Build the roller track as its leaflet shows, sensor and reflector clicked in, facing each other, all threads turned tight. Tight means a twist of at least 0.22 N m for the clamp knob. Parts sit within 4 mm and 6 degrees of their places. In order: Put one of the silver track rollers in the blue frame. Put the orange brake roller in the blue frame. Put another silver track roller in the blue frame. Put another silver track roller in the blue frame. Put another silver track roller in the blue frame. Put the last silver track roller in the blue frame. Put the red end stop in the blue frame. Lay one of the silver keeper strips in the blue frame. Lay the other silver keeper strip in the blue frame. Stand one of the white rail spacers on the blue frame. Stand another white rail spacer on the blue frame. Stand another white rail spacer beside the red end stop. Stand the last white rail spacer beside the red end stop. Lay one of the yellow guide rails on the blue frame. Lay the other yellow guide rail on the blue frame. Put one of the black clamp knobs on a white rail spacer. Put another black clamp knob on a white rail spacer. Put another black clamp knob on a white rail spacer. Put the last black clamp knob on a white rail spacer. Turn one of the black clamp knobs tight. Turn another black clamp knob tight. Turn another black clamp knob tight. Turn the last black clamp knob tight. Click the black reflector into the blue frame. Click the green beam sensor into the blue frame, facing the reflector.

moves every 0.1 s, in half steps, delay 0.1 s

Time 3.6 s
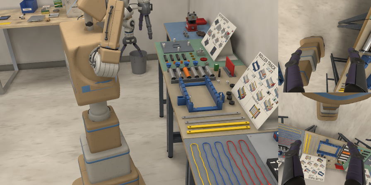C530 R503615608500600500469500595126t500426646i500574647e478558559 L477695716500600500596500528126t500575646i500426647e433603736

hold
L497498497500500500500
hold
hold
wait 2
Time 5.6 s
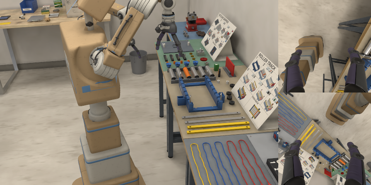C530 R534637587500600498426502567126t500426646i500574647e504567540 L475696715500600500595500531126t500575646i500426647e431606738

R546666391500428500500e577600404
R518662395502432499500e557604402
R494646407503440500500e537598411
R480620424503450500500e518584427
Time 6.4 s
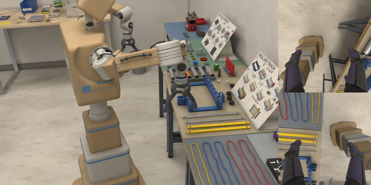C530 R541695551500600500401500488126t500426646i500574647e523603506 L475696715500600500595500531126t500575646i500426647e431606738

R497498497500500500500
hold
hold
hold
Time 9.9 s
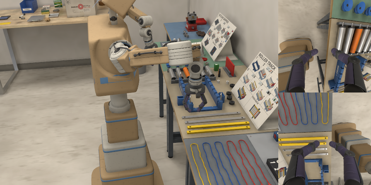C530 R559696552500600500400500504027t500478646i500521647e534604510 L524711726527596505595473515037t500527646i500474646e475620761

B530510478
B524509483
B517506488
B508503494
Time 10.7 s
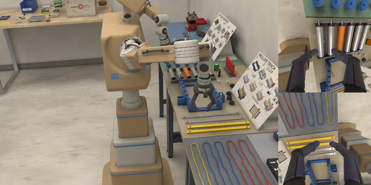C530 R568696552500600500401500512027t500478646i500521647e540604512 L546711728527596503596473507037t500527646i500473646e501621767

hold
hold
hold
hold
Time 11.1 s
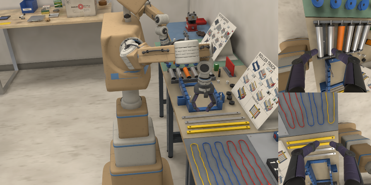C530 R568696552500600500401500512027t500478646i500521647e540604512 L547711728527596502596473507037t500527646i500473646e501620767

hold
hold
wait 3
L498498501
hold
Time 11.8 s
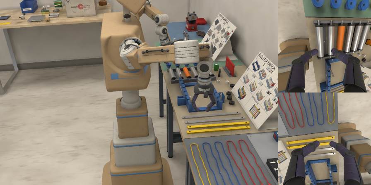C530 R568696552500600500401500512027t500478646i500521647e540604512 L547711728527596503596473507037t500527646i500473646e501620767

hold
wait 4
L499516496
L501538494e512526496
L504564492499502498500
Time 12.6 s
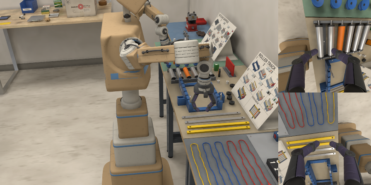C530 R568696552500600500401500512027t500478646i500521647e540604512 L547713728527596503596473507037t500527646i500473646e502621767

L504580492
L502576496500502497500
L497560500t500496500i500505500
L497538500
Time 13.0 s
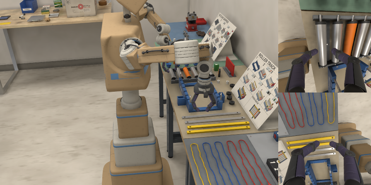C530 R568696552500600500401500512027t500478646i500521647e540604512 L548729727527596502596473506037t500527646i500473646e506630765

L497522500t500496500i500505500
Lt500496500i500505500
L499500498i500505499
Lt500489496i500516494
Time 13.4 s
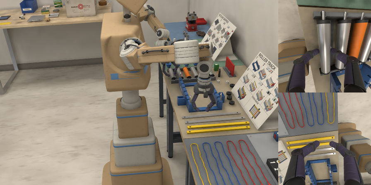C530 R568696552500600500401500512027t500478646i500521647e540604512 L548735727528596502596472506029t500524646i500478647e507633765

Lt500481492i500527488
L497494500t500478491i500530486
L497478500i500530486
L497454497
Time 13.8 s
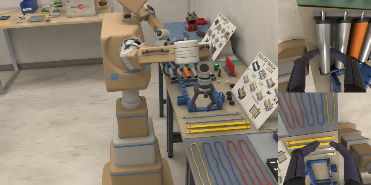C530 R568696552500600500401500512027t500478646i500521647e540604512 L548735727528596502596472506025t500522645i500479646e507633765

L500420490498496501500
L502394480496492501500
L508388455490484503500
L512404432487472506500
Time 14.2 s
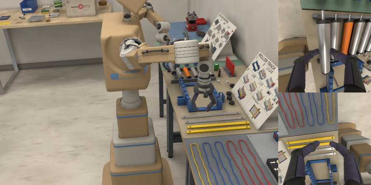C530 R568696552500600500401500512027t500478646i500521647e540604512 L548719725528596501596472509025t500521645i500479646e504626766

L517436407485462510500
L521466388479456512500
L521486383477452513500
L521494383477452513500e587490417
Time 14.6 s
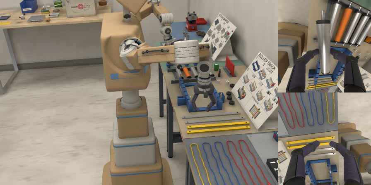C530 R568696552500600500401500512027t500478646i500521647e540604512 L552705706523597495591481537025t500521645i500479646e521618756

L526494382477452513500e574494417
L531494382478450515500e564502417
L536496386480450516500e554510423
L543496388480450516500e545514422
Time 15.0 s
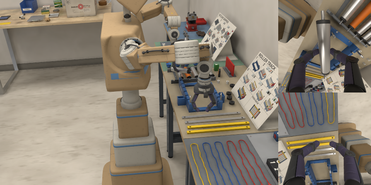C530 R568696552500600500401500512027t500478646i500521647e540604512 L558705680516598486572498569025t500521645i500479646e539617738

L550496390480450516500e538518423
L556496394481450518500e533518422
L558496400482452519500
L561496397482452519500
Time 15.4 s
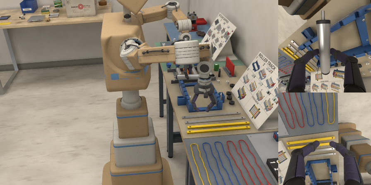C530 R568696552500600500401500512027t500478646i500521647e540604512 L569705655509597477540517590025t500521645i500479646e548620720

L559506404484454518500
L553518416487460518500
L539542440490470513500
L525562467494482505500
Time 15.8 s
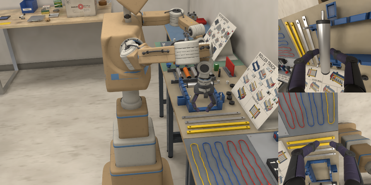C530 R568696551500600500401500512027t500478646i500521647e540604512 L582707633502595468504532595025t500521645i500479646e551626699

L511556488497490500500
L503538500499496498500
L499518506
hold
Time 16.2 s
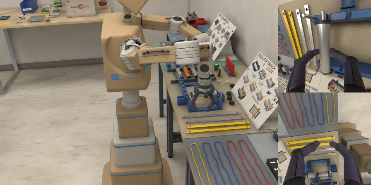C530 R568696552500600500401500512027t500478646i500521647e540604512 L585719627501594466494534594025t500521645i500479646e550635691

hold
hold
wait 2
L497496505
L495496507
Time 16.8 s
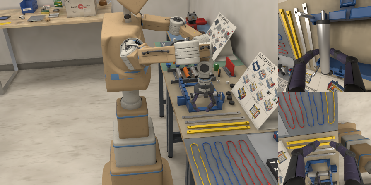C530 R568696551500600500401500512027t500478646i500521647e540604512 L585720628502594466494534594025t500521645i500479646e550635691

hold
hold
hold
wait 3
L497506503
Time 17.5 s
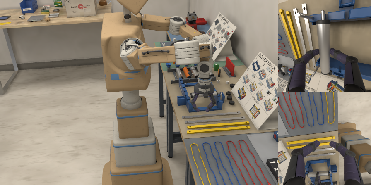C530 R568696551500600500401500512027t500478646i500521647e540604512 L585720628502594466494534594025t500521645i500479646e550635692

L497518503
L497526503
L497528503
L497522503500500500500
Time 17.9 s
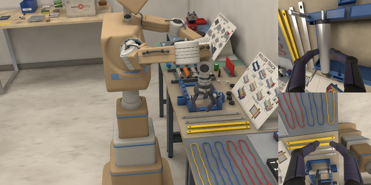C530 R568696551500600500401500512027t500478646i500521647e540604512 L585725628502594466494534594025t500521645i500479646e550638691

L497516503t500484494i500523491
L497508503t500495499i500508498
L497504503t500501500i500499500
L497498503t500503500i500497500
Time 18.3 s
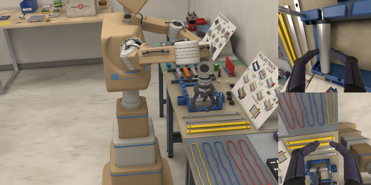C530 R568696551500600500401500512027t500478646i500521647e540604512 L585729628502594466494534594027t500522646i500479646e549641689

Lt500503500i500497500
hold
Li500498500
Lt500501500i500498500
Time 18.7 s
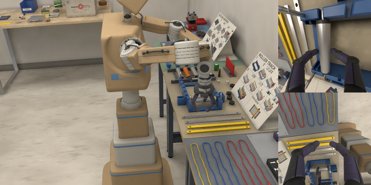C530 R568696551500600500401500512027t500478646i500521647e540604512 L585729628502594466494534594034t500525646i500475646e549641689

Lt500502500
hold
Li500499500
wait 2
L497478503
L495454504i500501500
L494428518502506499500t500495499i500507498e512452521
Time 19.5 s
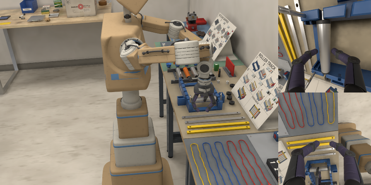C530 R568696551500600500401500512027t500478646i500521647e540604512 L586727628502594466494534594037t500527646i500473646e549640689

L493416536505514496500t500499500i500501500e509436537
L491432566507528492500t500494499i500509498
L487462595510540490500t500501501i500498501
L485482612511548488500
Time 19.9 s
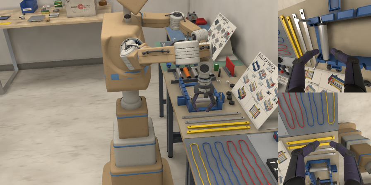C530 R568696551500600500401500512027t500478646i500521647e540604512 L585712636502595469506531595030t500524645i500477646e551628699

L485494622513554487500
L485498622513554487500
L486496619512552490500
L485498622514554492500e479468560
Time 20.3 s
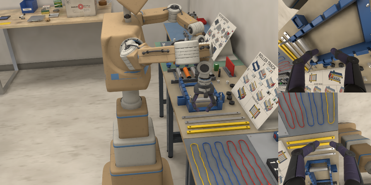C530 R568696552500600500401500512027t500478646i500521647e540604512 L582710661502597476544520587033t500525646i500476646e548622717

L484498621514554492500
L484498621514554492500
L484498621513554494500
L487496621513554494500
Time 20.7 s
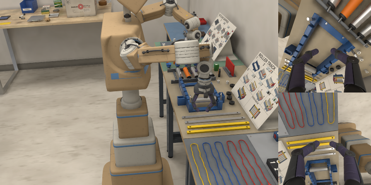C530 R568696552500600500401500512027t500478646i500521647e540603512 L579711688501599486576509564033t500525646i500475646e542616731

L487498618512554496500
L486498614513552497500e471504541
L487500608513550497500e473512537
L488514584510540500500
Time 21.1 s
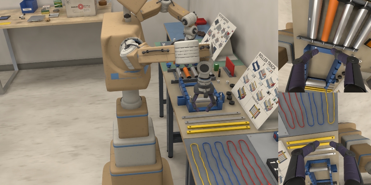C530 R568696552500600500401500512027t500478646i500521647e540604512 L577710714500600494596501529033t500525646i500475646e535614742

L492528560507528499500
L495534532504516499500e501530504
L497530513e504530499
L497518503e505520496
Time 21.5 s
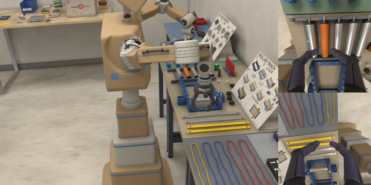C530 R568696552500600500401500512027t500478646i500521647e540603512 L575716728500600499600500506033t500525646i500475646e532618747

L497502500502500499500
hold
hold
hold
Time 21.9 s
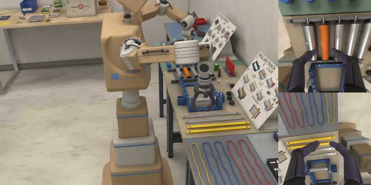C530 R568696552500600500401500512027t500478646i500521647e540604512 L575718729500600500600500506033t500525646i500475646e532620747

hold
L497498497
L498498494
hold
hold
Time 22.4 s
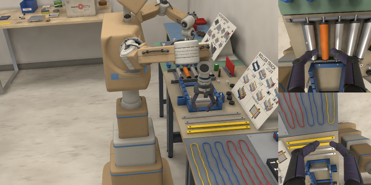C530 R568696552500600500401500512027t500478646i500521647e540604512 L575719728500600500600500506033t500525646i500475646e532620747

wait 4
L498510501
L498526501
L497544500
L497554500500502500500
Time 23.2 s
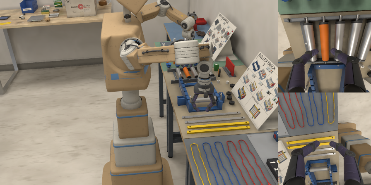C530 R568696552500600500401500512027t500478646i500521647e540604512 L575722729500600500600500506033t500525646i500475646e533622746

L497548500
L497536500t500494500i500505500
L497524500
L499514498t500494500
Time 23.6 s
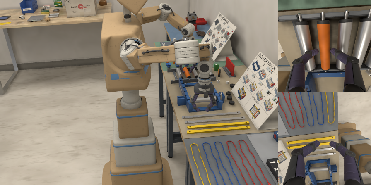C530 R568696552500600500401500512027t500478646i500521647e540604512 L575733729499600500600501505031t500524646i500476646e535629744

Lt500496499i500505499
Lt500487495i500517494
Lt500480491i500528488
Lt500477490i500532485
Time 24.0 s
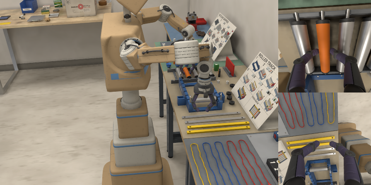C530 R568696552500600500401500512027t500478646i500521647e540604512 L576734729500600500600500505027t500521647i500478647e535630743

hold
hold
L494486499
L494466499
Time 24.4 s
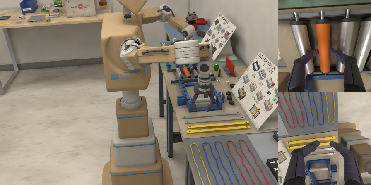C530 R568696552500600500401500512027t500478646i500521647e540604512 L576734728500600500600500505025t500520646i500478646e535630743

L498434494500496500500
L503406485497490500500
L510406461496480501500
L520426435493468501500
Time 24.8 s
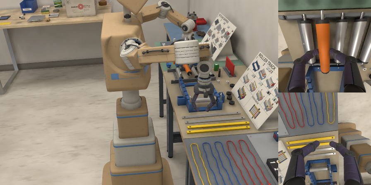C530 R568696552500600500401500512027t500478646i500521647e540604512 L576722727500600499600500509025t500520646i500478646e533623746

L529454412491454502500
L532480400488446504500e541502446
L530492394487444506500
L527496391487444506500
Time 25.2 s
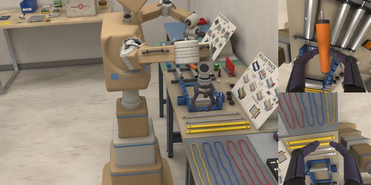C530 R568696552500600500401500512027t500478646i500521647e540603512 L582712709500600493592503540025t500520646i500478646e538620739

L521498388487442506500
L515496391487442506500
L507496391486444508500
L499496388485442510500
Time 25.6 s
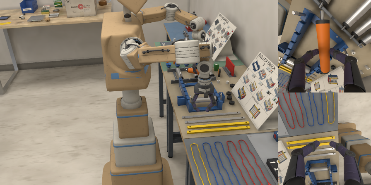C530 R568696552500600500401500512027t500478646i500521647e540603512 L587712685501599483566512574025t500520646i500478646e545624726

L492496391486444511500
L488496389487446513500
L486498396487448513500
L485498404486452514500
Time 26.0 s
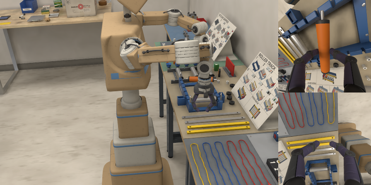C530 R568696552500600500401500512027t500478646i500521647e540603512 L587712659501596474528525593025t500520646i500478646e549630714

L487510423489462512500
L491528448493472508500
L493534472495484504500
L495528491
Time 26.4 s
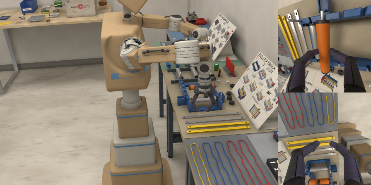C530 R568696551500600500401500512027t500478646i500521647e540603512 L585716642501594467497533594025t500520646i500478646e550637704

L496514501
L497502503
hold
hold
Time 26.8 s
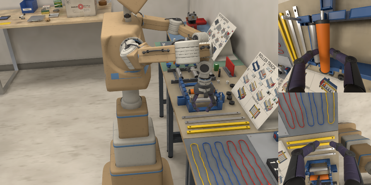C530 R568696552500600500401500512027t500478646i500521647e540603512 L585720640502594466495534594025t500520646i500478646e549640703

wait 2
L497496505
hold
L497496505
hold
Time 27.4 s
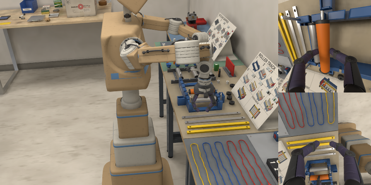C530 R568696551500600500401500512027t500478646i500521647e540603512 L585720640502594466495534594025t500520646i500478646e549640704

hold
hold
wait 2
L497506503e500496497
L495518504
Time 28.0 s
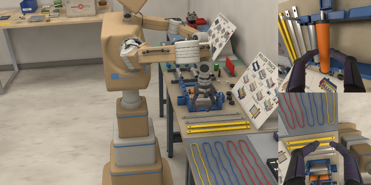C530 R568696551500600500401500512027t500478646i500521647e540603512 L585720641502594466495534594025t500520646i500478646e549640704

L497524503
L497526503
L497522503
L497514503t500484494i500525490
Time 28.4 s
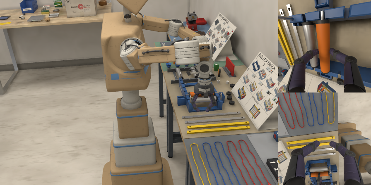C530 R568696551500600500401500512027t500478646i500521647e540604512 L585727641502594466495534594025t500520646i500478646e549642703

L497508503t500494498i500509497
L497502503t500501500i500499500
Lt500503500i500497500
Lt500504500i500496500
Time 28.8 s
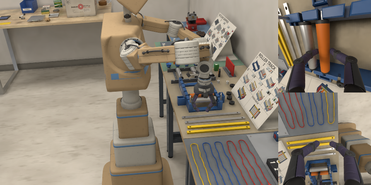C530 R568696551500600500401500512027t500478646i500521647e540604512 L585728641502594466495534594029t500522646i500476646e549644702

hold
Lt500502500
Lt500502500
Lt500502500
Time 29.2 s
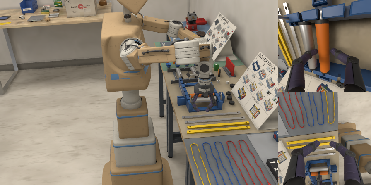C530 R568696551500600500401500512027t500478646i500521647e540604512 L585729641502594466495534594035t500525646i500473646e549644702

hold
hold
hold
hold
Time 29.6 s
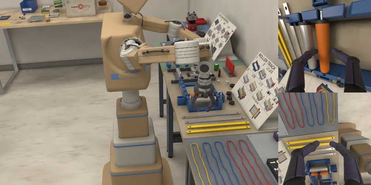C530 R568696551500600500401500512027t500478646i500521647e540604512 L585729641502594466495534594037t500527646i500473646e549644702

L497480503
L497458503
L495428509500504497500
L492408525502510496500
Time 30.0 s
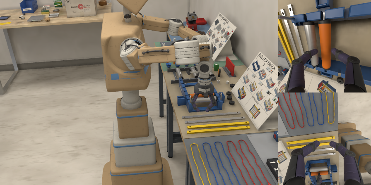C530 R568696551500600500401500512027t500478646i500521647e540604512 L585722641502594466495534594037t500527646i500473646e549641704

L485420551505524493500
L476442576510538490500
L473468597513548487500
L470490606514554489500
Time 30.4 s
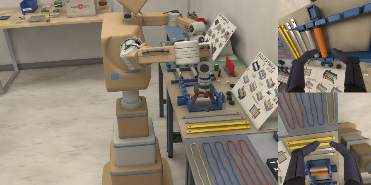C530 R568696552500600500401500512027t500478646i500521647e540604512 L581707654503596471518529594037t500527646i500473646e549631715

L468498613514558489500e476466568
L468498610514556489500e476458566
L466496614514556489500e468464562
Re504498505 L467496612514556492500
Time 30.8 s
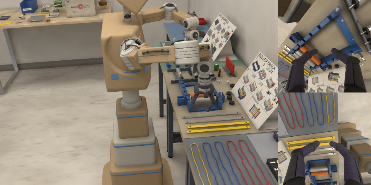C530 R568696552500600500401500512027t500478646i500521647e540604512 L575707678502598480558515580037t500527646i500473646e543624731

L469500608513556494500e465484552
L467500612515558496500e462480549
L469494612513558494500
L468498610515558496500
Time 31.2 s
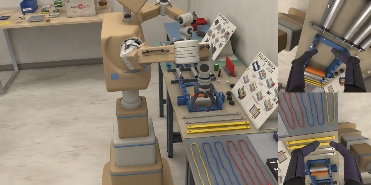C530 R568696552500600500401500512027t500478646i500521647e540603512 L568707703501599489587505549037t500527646i500473646e534619744

L471502601513554497500
L475510590512548498500
L480530568510536500500
L487548541506524501500
